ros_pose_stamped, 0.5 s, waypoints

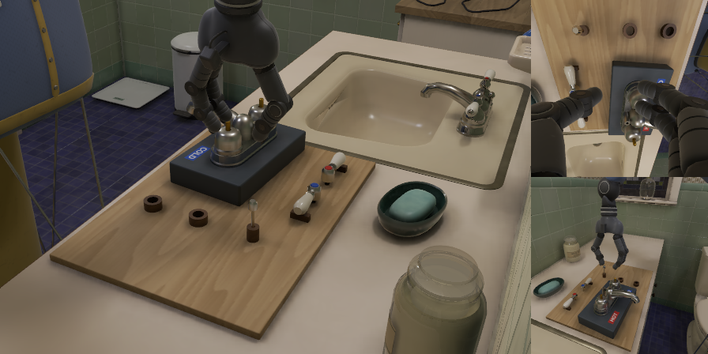R 624 -9 153, -8 15 -98, -100 -3 8, 46, tips 0 -35 177, 15 33 179, -15 33 178. Camera 1051 -683 543, -42 75 -52, 86 51 3
pose: {position: {x: 0.6240, y: -0.0087, z: 0.1527}, orientation: {x: -0.713, y: 0.696, z: 0.084, w: 0.026}}
gripper: {position: 0.0457}
thumb: {thumb_x: 0.0000, thumb_y: -0.0348, thumb_z: 0.1767}
index: {index_x: 0.0152, index_y: 0.0333, index_z: 0.1785}
middle: {middle_x: -0.0152, middle_y: 0.0334, middle_z: 0.1783}

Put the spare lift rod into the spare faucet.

pose: {position: {x: 0.6989, y: -0.0814, z: 0.1130}, orientation: {x: -0.712, y: 0.676, z: 0.177, w: 0.069}}
thumb: {thumb_x: 0.0000, thumb_y: -0.0347, thumb_z: 0.1766}
index: {index_x: 0.0152, index_y: 0.0336, index_z: 0.1785}
middle: {middle_x: -0.0152, middle_y: 0.0335, middle_z: 0.1782}
